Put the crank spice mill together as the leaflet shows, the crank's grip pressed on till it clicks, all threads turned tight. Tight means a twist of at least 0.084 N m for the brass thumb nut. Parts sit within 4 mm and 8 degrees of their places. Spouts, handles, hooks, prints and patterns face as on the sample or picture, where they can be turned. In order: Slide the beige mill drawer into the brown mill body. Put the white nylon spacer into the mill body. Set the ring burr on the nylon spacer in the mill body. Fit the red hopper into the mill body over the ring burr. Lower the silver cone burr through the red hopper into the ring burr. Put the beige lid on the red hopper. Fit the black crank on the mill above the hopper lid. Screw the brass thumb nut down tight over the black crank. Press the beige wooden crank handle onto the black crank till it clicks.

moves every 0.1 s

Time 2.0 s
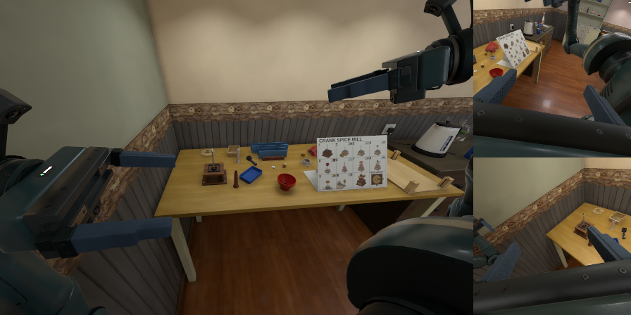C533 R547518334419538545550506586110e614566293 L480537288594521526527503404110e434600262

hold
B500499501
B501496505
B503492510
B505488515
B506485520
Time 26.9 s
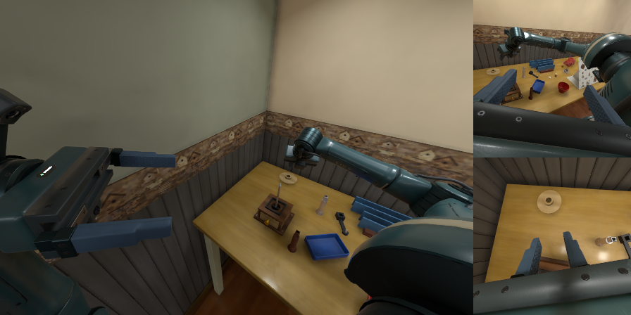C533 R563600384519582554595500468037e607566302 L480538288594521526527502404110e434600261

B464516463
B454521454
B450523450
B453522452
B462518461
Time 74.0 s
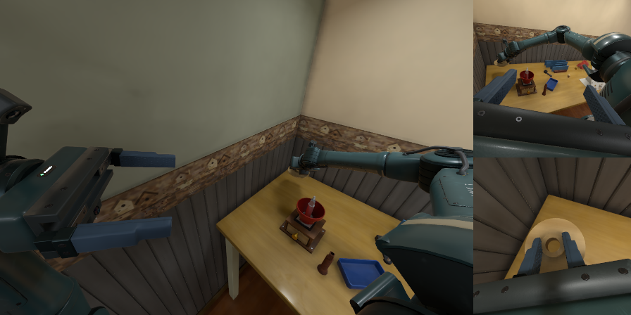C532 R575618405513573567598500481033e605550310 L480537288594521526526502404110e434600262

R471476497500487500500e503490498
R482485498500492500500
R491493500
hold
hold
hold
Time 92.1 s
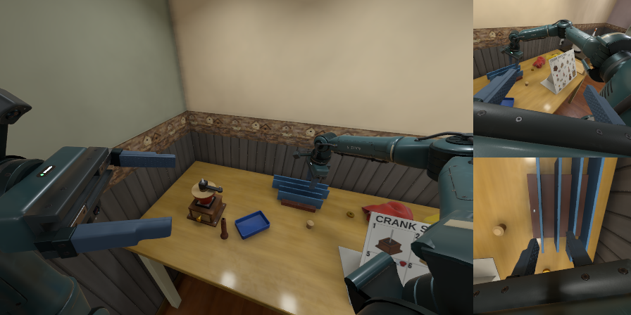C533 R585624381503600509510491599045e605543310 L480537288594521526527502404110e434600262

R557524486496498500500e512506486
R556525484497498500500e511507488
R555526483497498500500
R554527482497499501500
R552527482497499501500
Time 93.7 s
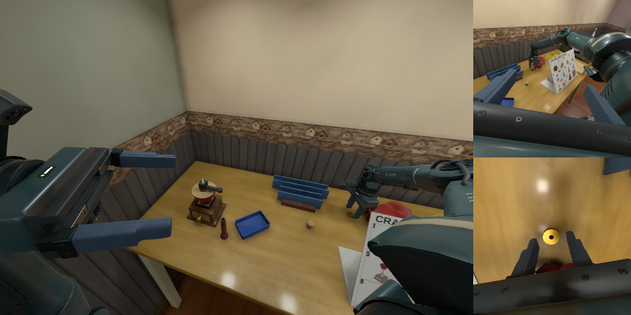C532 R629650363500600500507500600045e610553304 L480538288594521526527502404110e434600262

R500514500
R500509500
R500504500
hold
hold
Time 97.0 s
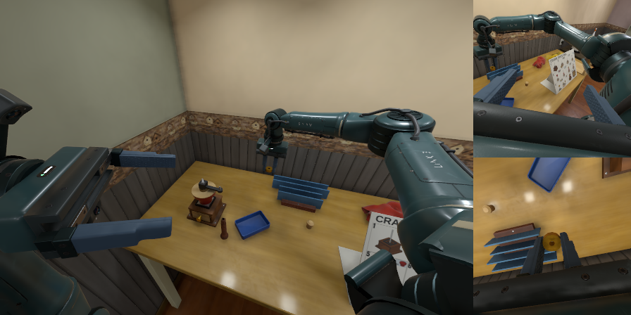C533 R531602380500600500404500528027e581536326 L480537288594521526527502404110e434600262

R437486493500470500500
R436487491500469500500
R435490489500468500500
R435493489500468500500
R436497488500468500500
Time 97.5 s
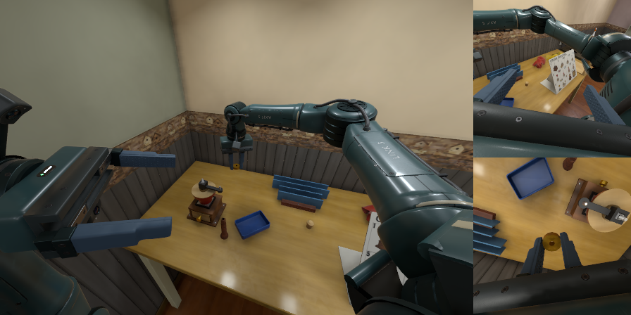C533 R498596376501600500404500472027e557533332 L480537288594521526527502404110e434600262

R437500488500469501500
R444504491501474501500
R453506495501481500500
R466506498500488500500
R478505499500494500500
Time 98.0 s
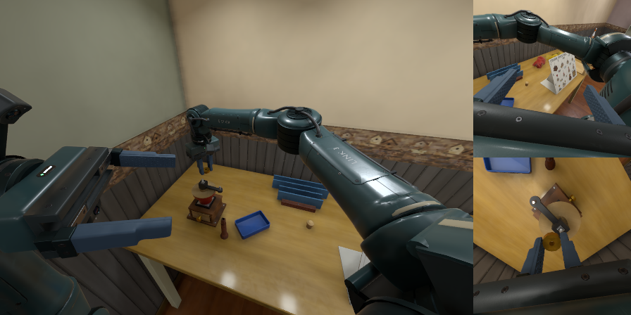C533 R471598372500600500424500435027e533537330 L480537288594521526527502404110e434600262

R490503500
R497501501501499501500
R501500501
R501500500500500500500
hold
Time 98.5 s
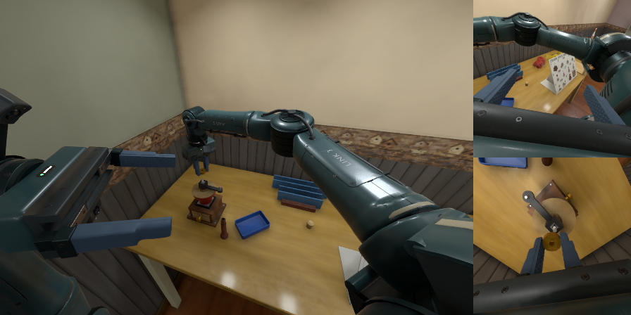C533 R468599372500600500425500433027e530538330 L480537288594521526527502404110e434600262

R499505498
R499512496
R499515496
R500513499
R500511500
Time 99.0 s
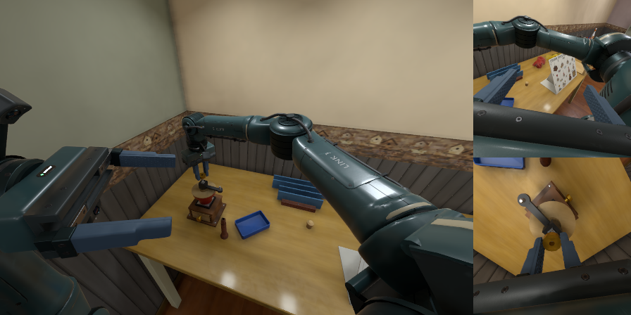C533 R468604371500600500425500434027e530540330 L480537288594521526527502404110e434600262

R500509500
R500508500
R500508500
hold
R501500501501500500500
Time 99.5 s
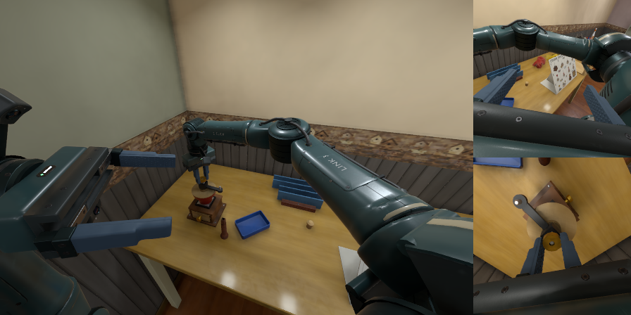C533 R467608371500600500425500434027e530542330 L480537288594521526527502404110e434600262

R501500501
hold
R501500501500504500508
R500501501500523500500
R500501501500543500500e498495499
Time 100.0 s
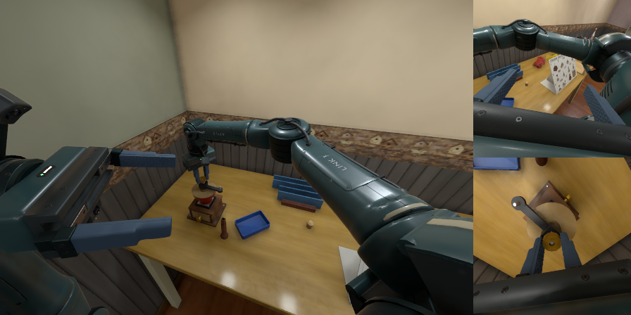C532 R467608371500600500417500444027e530542330 L480537288594521526527503404110e434600262

R500501501500554500500
R500501501500556500500
R501501502500557501500
R501501502500557501500
R501501502500557501500
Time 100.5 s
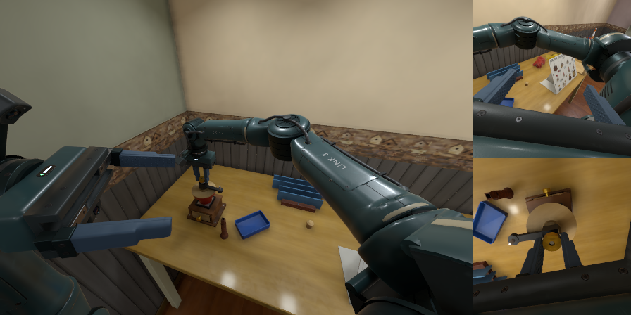C532 R468608371500600501408500539027e529540330 L480537288594521526527503404110e434600262

R501501502500557501500
R501501502500557501500
R501501502500556501500
R501501502500557501500
R501501502500557501500e499495500
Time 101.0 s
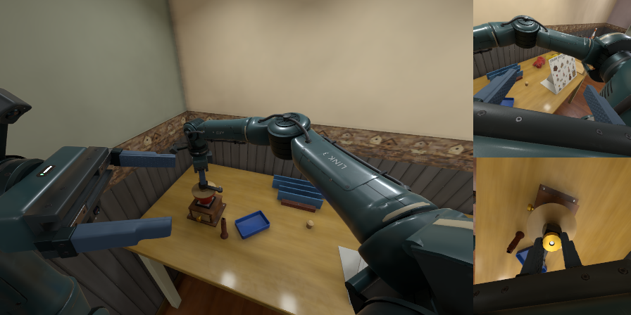C532 R468608371500600500485500599027e530539330 L480537288594521526527503404110e434600262

R501501501500557501500
R502501501500557500500
R502501501499556500500
R502501501499557500500
R502501501500557500500
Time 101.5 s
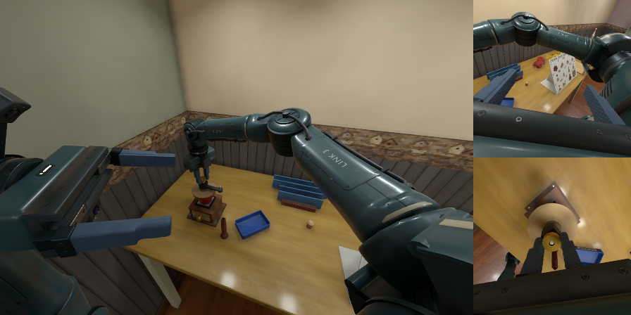C532 R468608371499600500577500564027e529537330 L480537288594521526527502404110e434599263

R501501501500557500500
R501501501500557500500e498494498
R501501500499557501500
R501501500499557501500
R501501500499557500500
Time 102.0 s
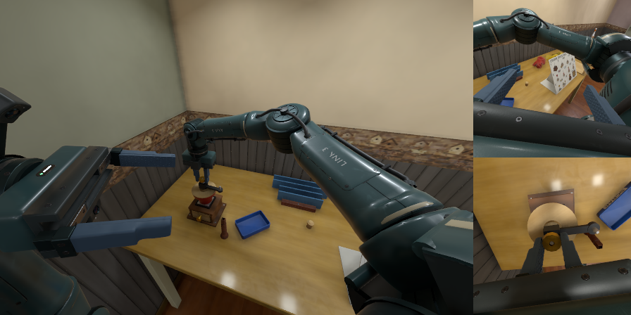C533 R468608370499600500595501468027e529534329 L480537288594521526527502404110e434600262

R501501500499556500500
R501501500499557500500
R501501500499557500500
R501501500499557500500e494492497
R501501500499557500500
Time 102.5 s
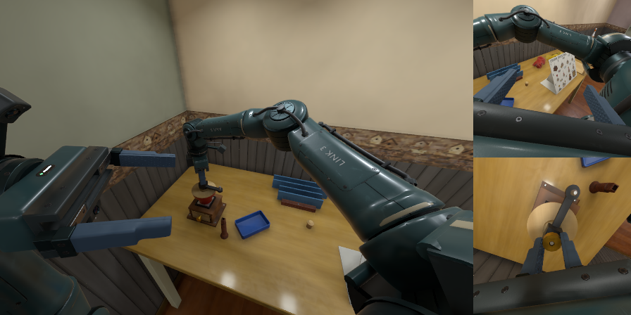C533 R467608371499600501523501403027e527532328 L480537288594521526527502404110e434600262

R501501500499554500500
R501501500499534500500
R500501500500513500500
R500501500500502500500
hold
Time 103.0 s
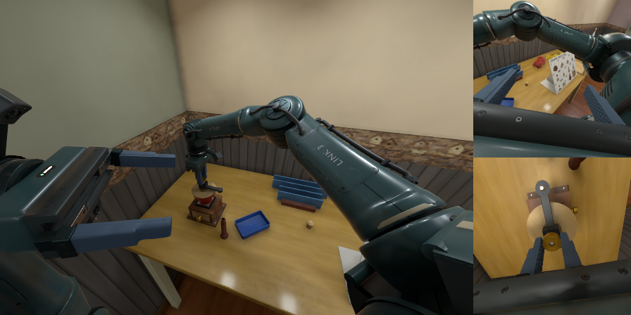C532 R467608371499600501472500404027e525531327 L480537288594521526527502404110e434600262

R500501500500500500510
hold
hold
hold
R500500500500496500500
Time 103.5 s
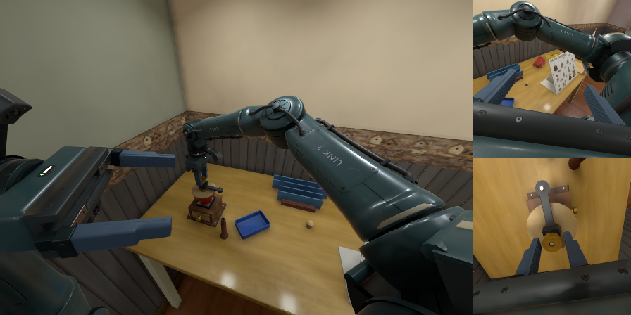C533 R467609371499600501472501404037e525531327 L480537288594521526527502404110e434600262

R500500500500478500500
R501500500500458499500
R501500501500448499500
R501500501501446500500
R500500500501446500500
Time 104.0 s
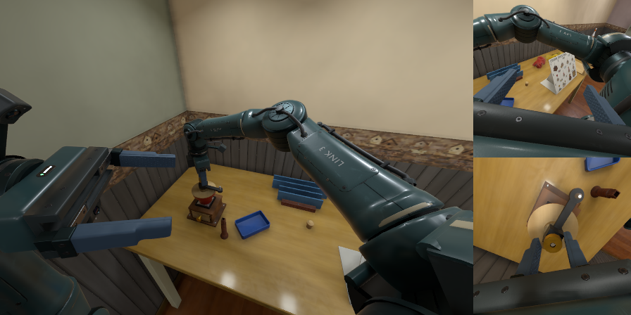C533 R468609371499600501548501412037e527533328 L480537288594521526527502404110e434600262

R500500500501446500500
R500500500500445499500
R500500500500446499500
R500500500501446499500
R500500500501445500500
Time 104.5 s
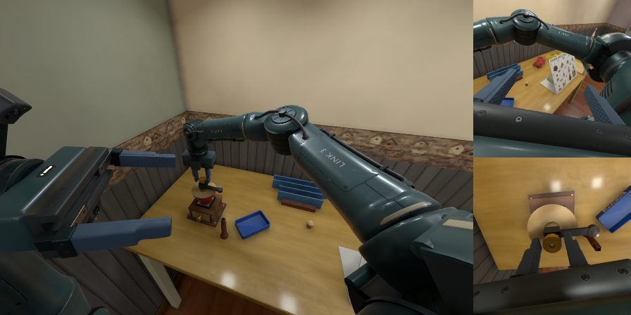C533 R468609371500600500598500482037e528535329 L480537288594521526527502404110e434600262

R500500500501445500500
R500500500500446500500
R500500500500446499500
R500500500501446499500
R499500500501446500500
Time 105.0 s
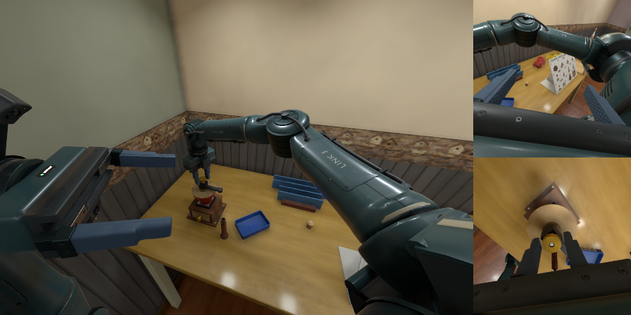C533 R468608371500600501563500578037e529538329 L480537288594521526527502404110e434600262

R500500500500446500500e500500500
R500500500500445499500
R500500500501445499500
R500500500501446500500
R500500500500446500500
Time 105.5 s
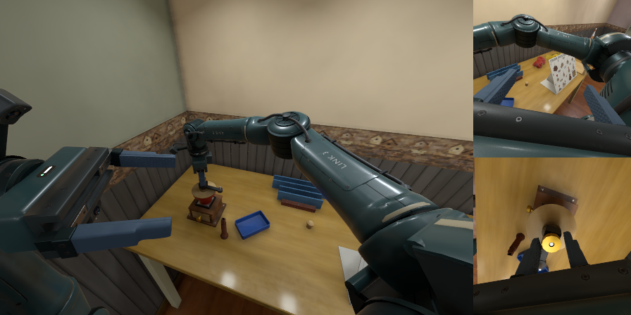C533 R468608371499600501470499595037e529539330 L480537288594521526527502404110e434600262

R500501500500446499500
R500501500500446499500
R500500500501446500500
R501499500501445500500
R500500500500445499500
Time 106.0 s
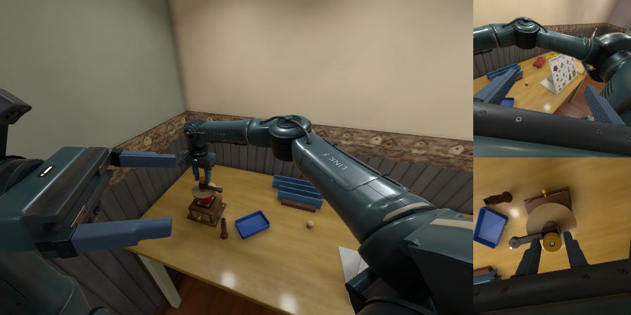C533 R468608371499600501404499527037e530541330 L480537288594521526527502404110e434600262

R500500500500446499500
R499501500500446500500
R500500500501447500500
R500500500501453500500
R500500500501462499488
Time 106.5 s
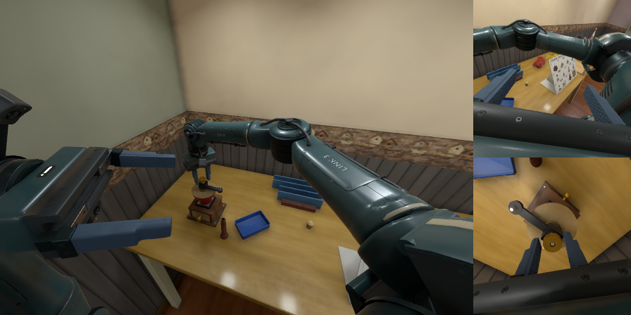C533 R468609371499600501419500441037e530542330 L480537288594521526527502404110e434600262

R500500500500478499500
hold
R501500501500499500500
R501500501500504500500
R501500501500523500500e500495499
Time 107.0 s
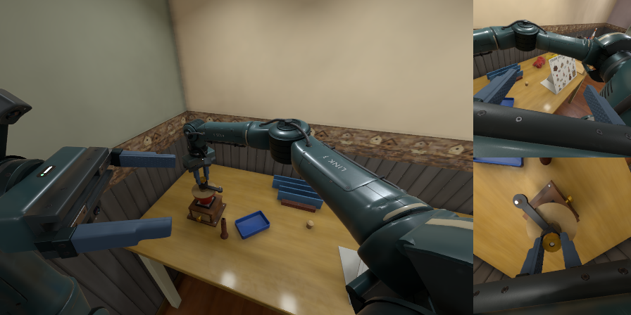C532 R467609371500600500424500435027e530542330 L480537288594521526527503404110e434600262

R501500500500544500500
R501500500500556501500
R501500500499558501500
R500500500499558501500
R500500500499557500500
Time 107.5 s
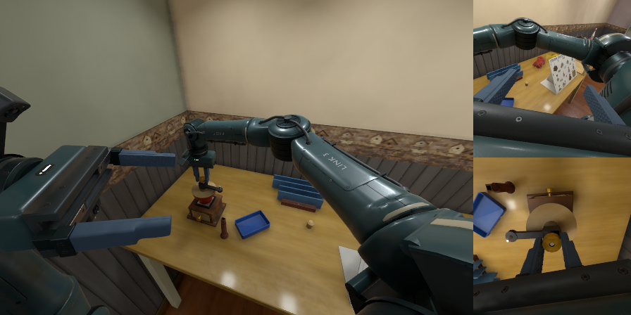C533 R468608371500600500401499517027e530540330 L480537288594521526527502404110e434599263

R500500500500558501500
R500500500500558501500
R500500500499557501500
R500500501499558501500e498494499
R500500501499558501500
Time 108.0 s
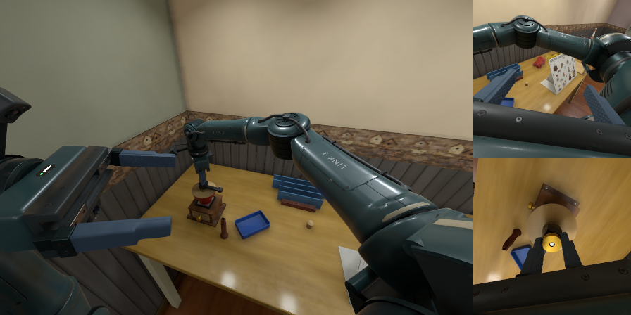C532 R468609371499600500475500597027e529539330 L480537288594521526527503404110e434600262

R500500501500558500500
R500500501500558500500
R500500501500558501500
R500500501500558501500
R500500501499558501500
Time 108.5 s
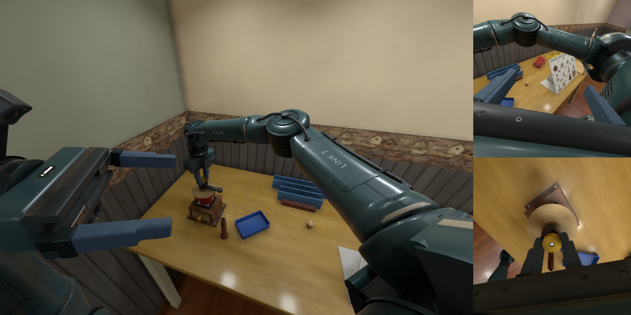C532 R468609371500600501571500570027e529538330 L480538288594521526527503404110e434600262

R500500501499558501500
R500500501500557500500
R500500501500557500500
R500500501500558501500e498494499
R500500501500558501500
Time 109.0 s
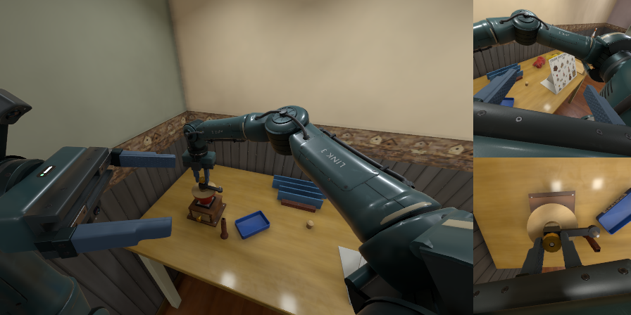C532 R468609371499600501597501474027e528536329 L480537288594521526527503404110e434600262

R500500501499558500500
R500500501499558501500
R501500501500558501500
R501500501500558500500
R501500501499557500500
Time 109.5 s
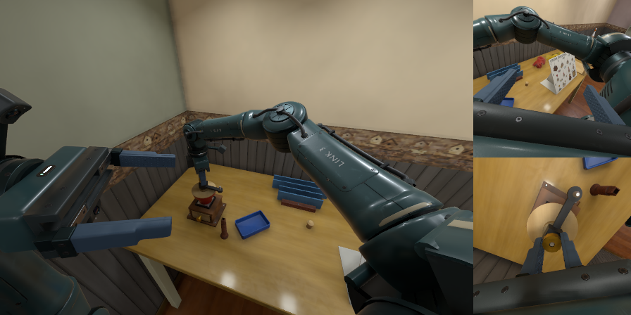C532 R468609371500600500526500404027e527534328 L480537288594521526527502404110e434600262

R501500501500558501500e496492498
R501500501500554501500
R501500501500534500500
R501500501500514500500
hold
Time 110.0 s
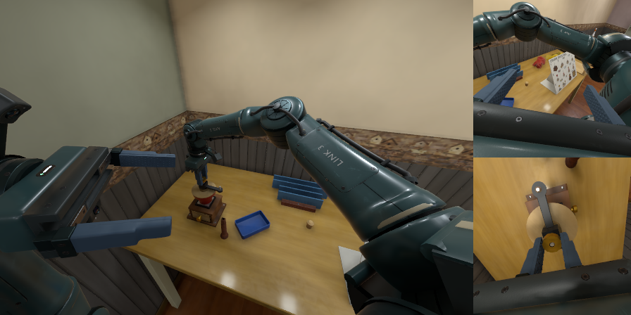C532 R467609371499600501465501406027e526531328 L480537288594521526527502404110e434600262

hold
R500500500500500499509
R500500500500496499500
R500500499500477500500
R499500499500458500500
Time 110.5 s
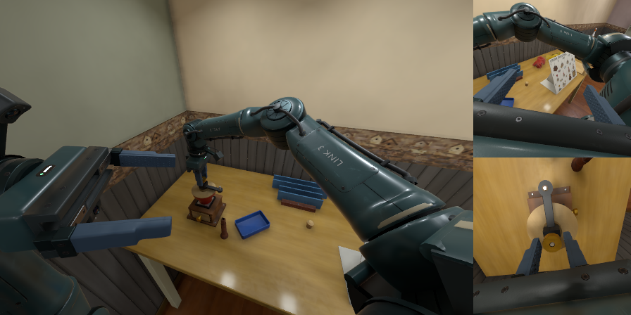C533 R468609371499600501485501401036e526531328 L480537288594521526527502404110e434600262

R500500500500448500500
R500500500500446499500
R500501500501446499500
R499500500501446500500
R500500500500445500500
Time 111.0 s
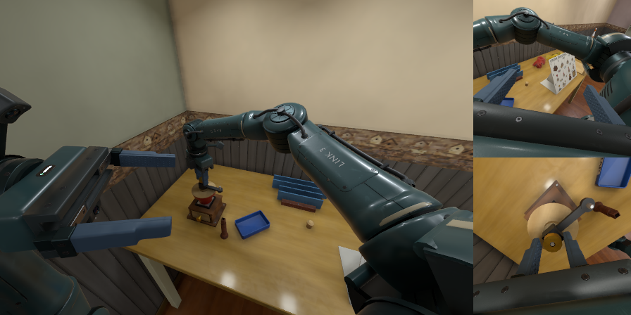C533 R467609371499600501567501425036e527534329 L480537288594521526527502404110e434600262

R500500500500446499500
R500501500501446499500
R500500500501446500500
R501500500500445500500
R500500500500445500500
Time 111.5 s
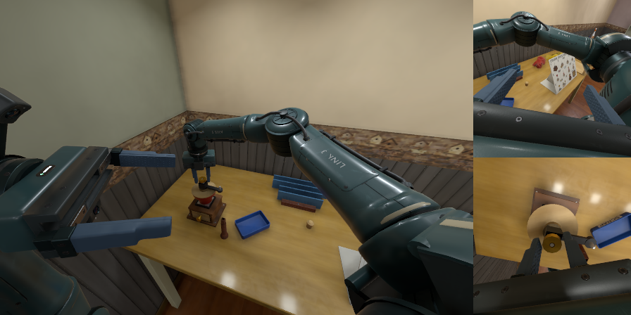C533 R467609371500600500597500524036e528537329 L480537288594521526527502404110e434600262

R499500500501445500500e501499500
R500500500501446500500
R500499500501446499500
R500501500501446499500
R500500500500446500500
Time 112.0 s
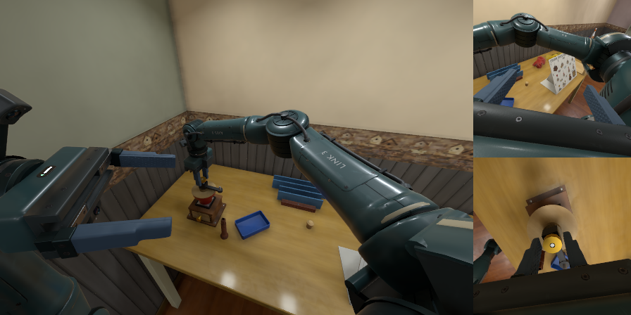C533 R467609371500600501535499594036e529538329 L480537288594521526527502404110e434600262

R500500500500445499500
R500500500501445499500
R500500500501445500500
R500500500500446500500
R501500500500446499500
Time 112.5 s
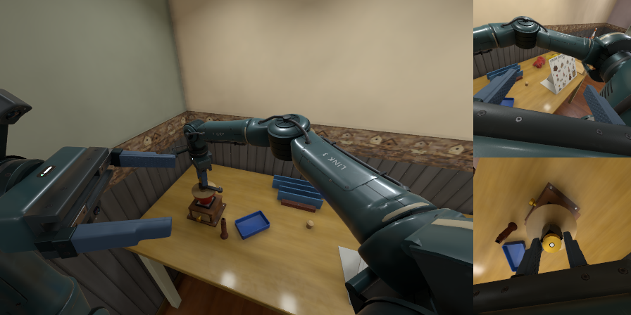C533 R467609371499600501441499581036e529540330 L480537288594521526527502404110e434600262

R500500500501446499500
R500500500501446500500
R500500500500446500500
R500500500500445499500
R500500500501445499500
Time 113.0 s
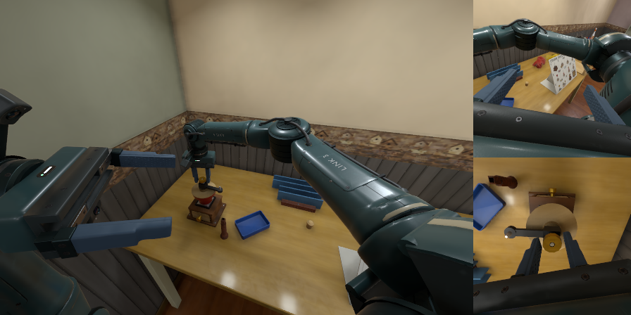C533 R467609371500600501400500495036e530542330 L480537288594521526527502404110e434600262

R499500500501447499500
R500500500500453499500e499500499
R500500500500462500500
R500500500500477500500
hold
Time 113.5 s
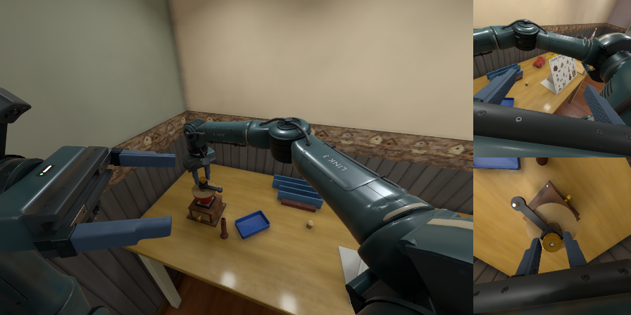C533 R467609371500600500423500436036e530542330 L480537288594521526527502404110e434600262

hold
R500500500500501500489
hold
R500500500500500500500
hold
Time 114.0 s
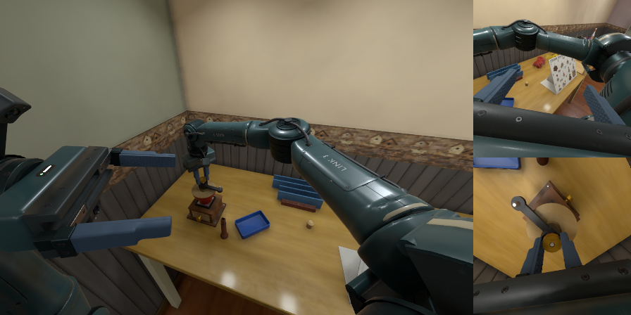C533 R467609371500600500423500436027e530542330 L480537288594521526527502404110e434600262

R500500500500504500500
R500500500500523500500
R500500500500543501500
R500500500500554501500
R500500500499557501500
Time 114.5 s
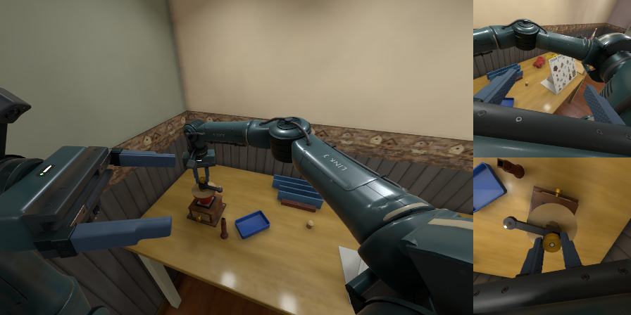C533 R468609371500600501400500492027e530541330 L480537288594521526527502404110e434600262

R499500500499557501500e498495499
R499500500499557501500
R499500500499557501500
R499500500499557501500
R499500500500557501500
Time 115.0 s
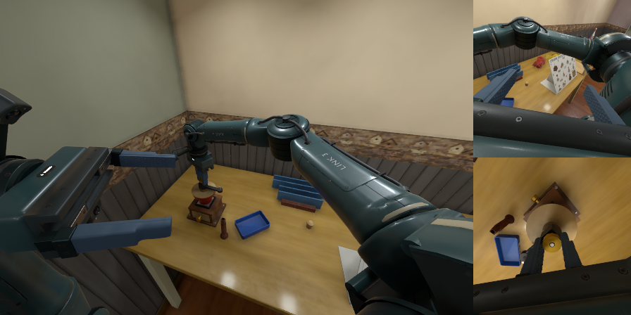C533 R467609371500600500442500582027e529540330 L480537288594521526527503404110e434600262

R499500500500557501500
R499500500500557501500
R499500500499557501500
R499500500499557501500
R499500500500556501500e496494500
